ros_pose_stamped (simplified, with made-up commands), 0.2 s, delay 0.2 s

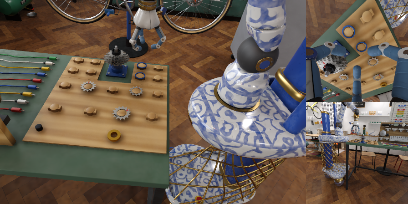R 367 -216 985, 0 0 -100, -19 98 0, 46, tips 0 -31 133, 27 15 132, -27 16 132. Base. Camera 460 484 1401, -15 -69 -71, -99 13 8
pose: {position: {x: 0.3667, y: -0.2163, z: 0.9853}, orientation: {x: -0.097, y: 0.995, z: 0.001, w: 0.001}}
gripper: {position: 0.0461}
thumb: {thumb_x: 0.0000, thumb_y: -0.0315, thumb_z: 0.1327}
index: {index_x: 0.0266, index_y: 0.0154, index_z: 0.1324}
middle: {middle_x: -0.0268, middle_y: 0.0155, middle_z: 0.1324}
base: {forward: 0.0000, left: 0.0000, turn_left: 0.000}

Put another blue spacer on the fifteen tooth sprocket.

pose: {position: {x: 0.3743, y: -0.2451, z: 0.9348}, orientation: {x: -0.165, y: 0.986, z: 0.002, w: 0.003}}
gripper: {position: 0.0468}
thumb: {thumb_x: 0.0000, thumb_y: -0.0314, thumb_z: 0.1323}
index: {index_x: 0.0271, index_y: 0.0157, index_z: 0.1323}
middle: {middle_x: -0.0271, middle_y: 0.0157, middle_z: 0.1321}
